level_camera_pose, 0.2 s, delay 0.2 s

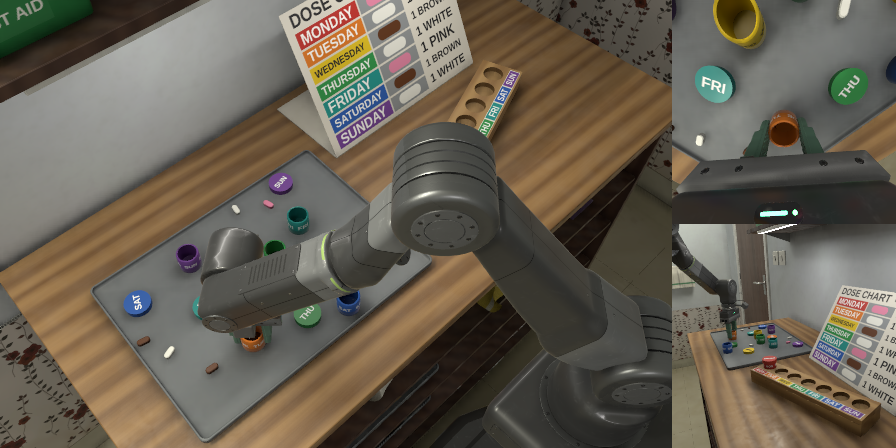R -152 985 485, 0 100 -1, 100 0 1, 38. Base. Camera 1856, -1 81 58, 100 2 0
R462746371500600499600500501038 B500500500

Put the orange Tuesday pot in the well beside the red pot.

R462737372500600499600500501028
